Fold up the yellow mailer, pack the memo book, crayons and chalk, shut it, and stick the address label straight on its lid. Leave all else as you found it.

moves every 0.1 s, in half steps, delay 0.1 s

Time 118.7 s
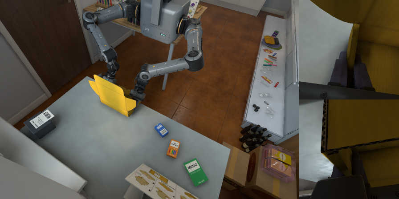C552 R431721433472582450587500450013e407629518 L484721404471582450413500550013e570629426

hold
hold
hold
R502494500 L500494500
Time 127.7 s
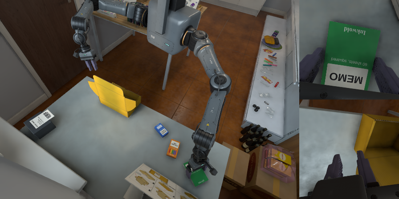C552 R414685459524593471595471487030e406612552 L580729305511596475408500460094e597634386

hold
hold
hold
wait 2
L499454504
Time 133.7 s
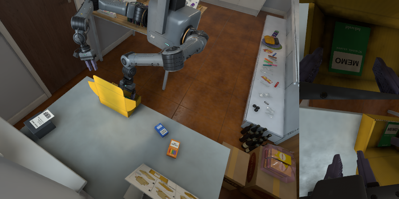C552 R414685459524593471595471487030e406612552 L472709420486596476413500550094e534610401

L583468469500496498500
L598490458500496498500
L600496456500496500500
L600498456500494500500e602492469
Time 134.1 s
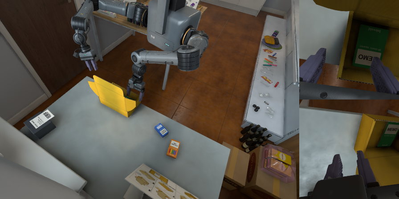C552 R414685459524593471595471487030e406612552 L487702414487596476412500548084e550603394

L599498454
L592500447500496498500
L586504435500494498500
L572510422500494500500
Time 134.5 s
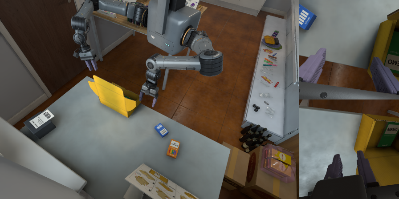C552 R414685459524593471595471487030e406612552 L508702404487596475411500545084e574603388

L562514414500496500500e596520500
L556514409500496500500e584518506
L554514409500496500500e578522509
L556514409500496500500e573540510
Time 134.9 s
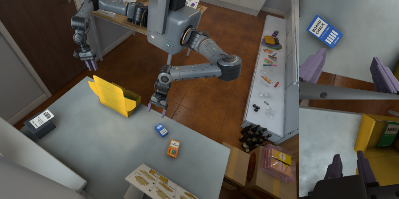C552 R414685459524593471595471487030e406612552 L524705382488596475409499542084e596607388

L556514409498496500500e569542511
L557516407498494500500e553528512
L555516407e540526512
L554514409500496500500e533526510
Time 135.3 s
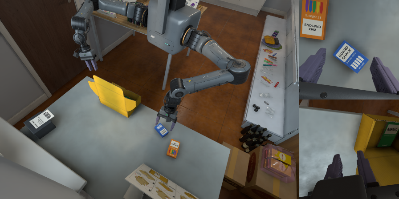C552 R414685459524593471595471487030e406611552 L535708365489596475408500539084e610615390

L556514409500494500500
L554514409
L551514414498496500500
L533508447
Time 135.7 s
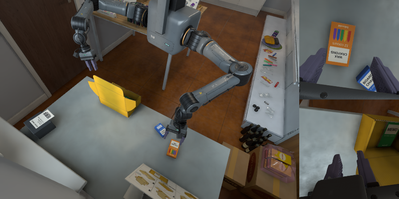C552 R414685459524593471595471487030e406612552 L549712342490596475407500536084e616619392

hold
hold
L498500502
hold
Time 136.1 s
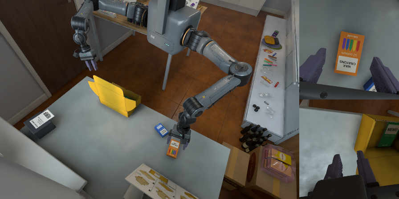C552 R414685459524593471595471487030e406612552 L551712337490596474406500535084e617620392

hold
L496534501
L494566501
L498564502
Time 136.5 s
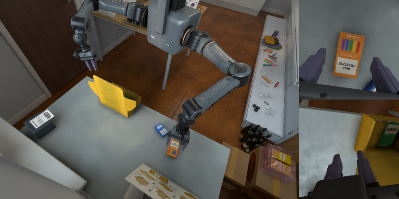C552 R414685459524593471595471487030e406612552 L551715337490596474406500535084e616621391

L498544500
L500532498
L502528500
L500516502
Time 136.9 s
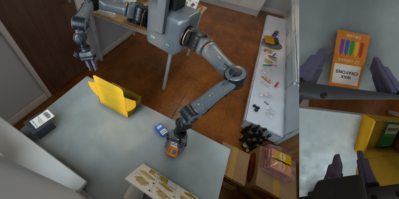C552 R414685459524593471595471487030e406612552 L551726337491596474406500535084e612624390

L500504502500502500500
hold
L500500498500500500461
hold
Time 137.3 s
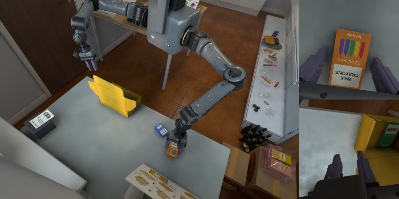C552 R414685459524593471595471487030e406612552 L551728337490596474406500535084e612625390

hold
hold
hold
hold
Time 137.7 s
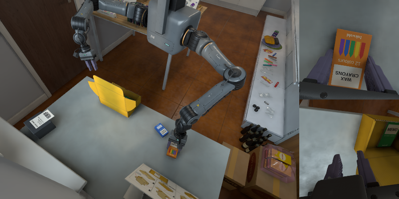C552 R414685459524593471595471487030e406612552 L551729337491596474406500535057e612625390

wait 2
L497456504
L494416511
L483420535
L469448567502502500500
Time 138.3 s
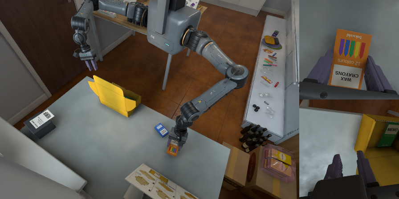C552 R414685459524593471595471487030e406612552 L550722338490596474406500535057e615623391

L459468586500504500500
L454476591500504500500
L454478591
L456480589502504500500
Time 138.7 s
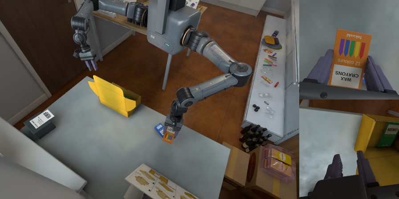C552 R414686459524593472595471487030e406612552 L542711356489596474407500537057e616621392

L456482589
L456480591500504498500e452478485
L454480589
L454480589500502500500
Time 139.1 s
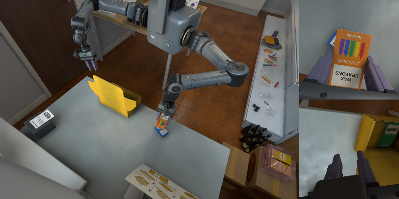C552 R414686459524593472595471487030e406612552 L532706376489596474408500540057e609618389

L452482588502504500500e427462488
L449484586502504500500e410450493
L436486575500504500500e390448499
L424490567e383458504
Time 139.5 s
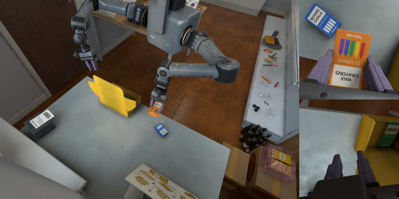C552 R414686459524593472595471487030e406612552 L521702395488596475409500542057e592610386

L414494555502502500500e386476510
L408498545502504500500e393488516
L405500539500504500500
L405500537500504500500
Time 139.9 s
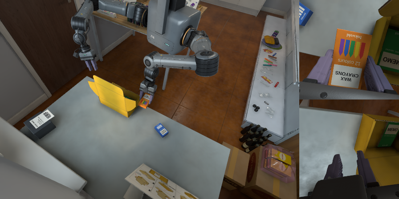C552 R414686459524593472595471487030e406612552 L503701408488596475410500544057e567604389

L405500537e403480540
L405500537500502502500e405476549
L403500536500504502500e414494546
L403502538500504500500
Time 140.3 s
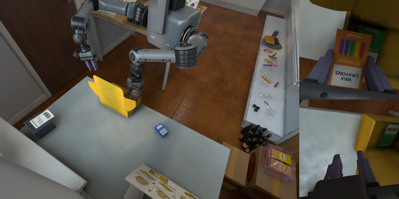C552 R414685459524593472595471487030e406612552 L482701416488596475411500546057e544601397

L405500537500504500500
L405500537
L405500539500504502500
L412500536
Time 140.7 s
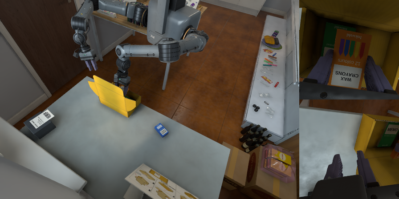C552 R414685459524593472595471487030e406612552 L463702423487596476412500548057e527604408

L447500522
L482498507
hold
L503500496
